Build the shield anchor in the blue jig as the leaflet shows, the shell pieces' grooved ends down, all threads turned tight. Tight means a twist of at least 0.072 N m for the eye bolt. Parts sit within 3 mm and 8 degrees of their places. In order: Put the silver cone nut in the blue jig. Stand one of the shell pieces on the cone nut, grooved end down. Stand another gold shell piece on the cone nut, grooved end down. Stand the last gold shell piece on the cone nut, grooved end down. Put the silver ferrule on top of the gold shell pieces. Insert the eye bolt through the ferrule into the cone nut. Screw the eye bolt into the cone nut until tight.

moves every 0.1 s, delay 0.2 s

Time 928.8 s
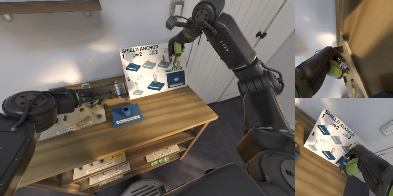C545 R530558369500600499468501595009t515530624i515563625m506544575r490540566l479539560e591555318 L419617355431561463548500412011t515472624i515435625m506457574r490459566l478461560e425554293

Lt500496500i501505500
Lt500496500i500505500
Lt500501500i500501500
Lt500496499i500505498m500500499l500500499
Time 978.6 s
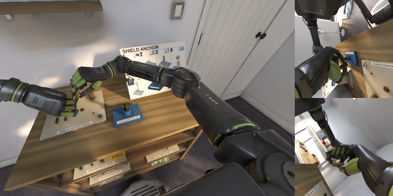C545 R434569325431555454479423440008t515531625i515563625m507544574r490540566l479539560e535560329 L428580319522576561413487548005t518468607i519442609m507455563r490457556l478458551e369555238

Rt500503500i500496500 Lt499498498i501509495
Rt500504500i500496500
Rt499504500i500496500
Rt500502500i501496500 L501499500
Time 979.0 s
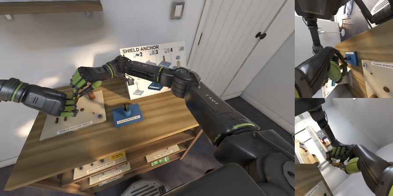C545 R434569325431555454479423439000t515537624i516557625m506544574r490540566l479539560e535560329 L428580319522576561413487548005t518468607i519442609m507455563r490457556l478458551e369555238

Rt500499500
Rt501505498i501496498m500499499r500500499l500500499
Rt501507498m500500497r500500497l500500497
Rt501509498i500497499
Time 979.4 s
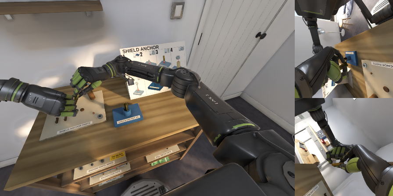C545 R434569325430555454479423440000t515538625i517555626m506544574r490540566l479539560e535560329 L428580319522576561413487548005t518469607i519442609m507455563r490457556l478458551e369555238

Rt501507498i500496499m500500497r500500497
Rm500500497r500500497l501501498 Lt499498499i501506496
Rt501505498i501494498m500500497 L500498499t500499500i500502499
Rm500500497r500501498l500501498 L500498500t500501500i500499500
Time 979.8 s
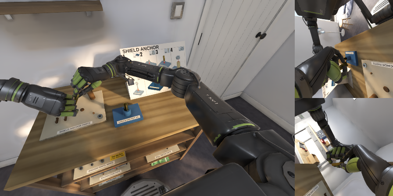C545 R434569325430555454479423440000t515540624i516555626m507544571r490540563l479539557e535560329 L428580319522576561413487548005t518469607i519442609m507455563r490457556l478458551e369555238

L500498500t500503499i500496500
Lt500506499i500494500
Lt499509498i498486499m500501505r500500503l500501504
L501498498t499507500i498489500m500500506r500501504l500501503
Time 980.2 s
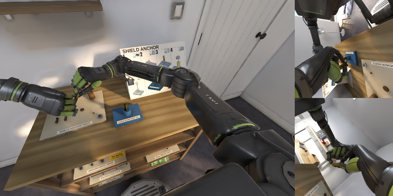C545 R434569325430555454479423440000t515540624i516555625m507544568r490541561l479540555e535560329 L427580319522576561413487548006t518470607i519441609m507455563r490457556l478458551e369555238

L499492493500500501500t499503500i498493499m500500506r500502507l501502506
L499485487m499500506r500501504l500501502
L507482477r500499504l500500502
R504499499501500499500 L517484470499499500500m500501504r500500502l500500502
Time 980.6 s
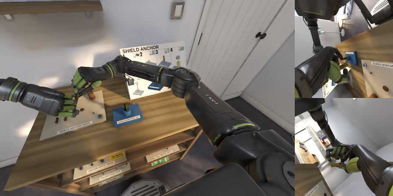C545 R434569325431555454479423440000t515540624i516555625m507544567r490541560l478540555e535560329 L427578317522577561413487548021t517478606i517429608m507455569r490459561l478460555e369554236

R514501501505502495500 L528490468496495497500r500500502
R526504504511505490500 L535497472492489493500
R539512505518508483500 L534508487487481490500m500500501r500501501l500500502e499500496
R548521505523510478500 L528518503483475487500r500501501e501502504
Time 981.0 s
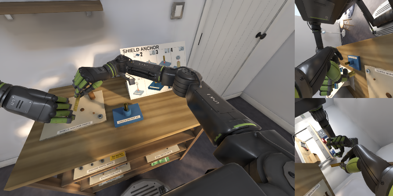C545 R436570326432559457475426437000t515540624i516555625m507544567r490541560l478540555e538558330 L433573306521577560411489545020t517477606i517429607m506456574r490459564l478460557e368553231

R549527507525510478500 L519523516482472487500e500505507
R545528508524510480500e537459491 L510526523483471488500r500500501l501501501e502506511
R536524508521509483500 L503525526484470489500
R526519507517507487500 L500524528484468491500
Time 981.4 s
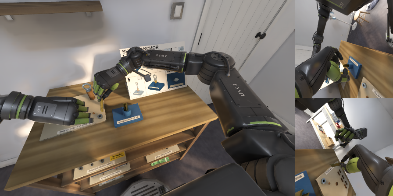C545 R457581330453588493446465424000t515540624i516555625m507544567r490541560l478540555e562539329 L445581307516588545401514506020t517477606i517429607m506456574r490460565l478460559e367554233

R516513505511505491500 L497524529484467493500
R509506504506503495500 L495524530485467494500
R505503502503501498500 L493523530485467495500
L491522530486467497500
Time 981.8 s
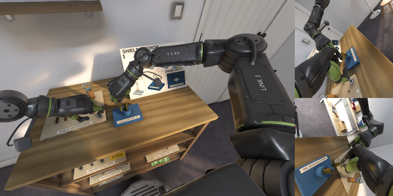C545 R468589334470594517434492425000t515540624i516555625m507544567r490541560l478540555e567530326 L444593318510595528413522456020t517477606i517429607m506456574r490460566l479461560e369555240

R501500499 L489521529487467499500
R501499499 L488520527488468501500
R501499499500500499500 L489516522490473502500e511499524
L491512517493479502500e511498521
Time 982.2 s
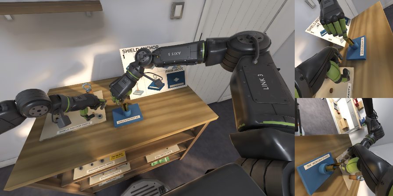C545 R469590335471594519434494425000t515540624i516555625m507544567r490541560l478540555e567530326 L441601328506599513441514421020t517477606i517429607m506456574r490460566l479461560e372555248

Rt502505499r500500499 L493508512495484502500
L495506508496488502500
L498503504
L500500501500498501500
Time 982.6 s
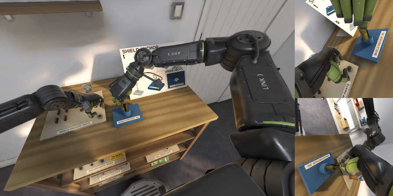C545 R469591335472594519434495425000t515540624i516555625m507544567r490541560l478540555e567530326 L437608336501600502470502405020t517477606i517429607m506456574r490460566l479461560e376555256

hold
hold
hold
hold
